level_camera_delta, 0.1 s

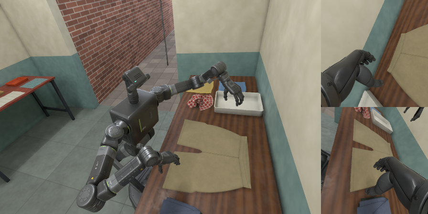R -71 812 579, 0 100 0, 74 0 67, 75, tips 15 1 125, 21 91 126, 4 92 125, -12 91 122, -28 94 108. L 361 662 904, 12 99 6, -56 2 83, 72, tips 15 -5 125, 21 -90 126, 4 -93 125, -12 -92 122, -27 -91 109. Base. Camera 986, -8 58 81, 99 13 0

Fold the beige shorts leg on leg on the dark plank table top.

R498506499500500500496t500501500i500499500m500498500r500498500l500499501 L503519459501510497496t500499499i500503499m500505500r500503500l500501500 B500500500
